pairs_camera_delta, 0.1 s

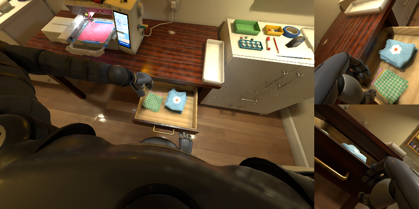R 156 216 719, 5 -21 98, 7 -97 -22, 23, tips 15 28 124, 21 66 125, 4 66 125, -12 66 122, -28 68 109. L -59 -80 591, 0 42 91, -70 64 -30, 28, tips 15 -25 124, 21 -68 125, 4 -68 125, -12 -69 122, -28 -70 109. Base. Camera 802, 0 -42 -91

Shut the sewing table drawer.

R: position x=+1 y=-2 z=+1 rotation rx=-0.1 ry=+0.0 rz=+0.0 grip=-1 thumb thumb_x=+0 thumb_y=+0 thumb_z=+0 index index_x=+0 index_y=+1 index_z=+0 middle middle_x=+0 middle_y=+0 middle_z=+0 ring ring_x=+0 ring_y=+0 ring_z=+0 little little_x=+0 little_y=+0 little_z=+0 | L: grip=-1 thumb thumb_x=+0 thumb_y=+0 thumb_z=+0 index index_x=+0 index_y=-1 index_z=+0 middle middle_x=+0 middle_y=+0 middle_z=+0 ring ring_x=+0 ring_y=+0 ring_z=+0 little little_x=+0 little_y=+1 little_z=+0 | base forward=+0 left=+0 turn_left=+0.0
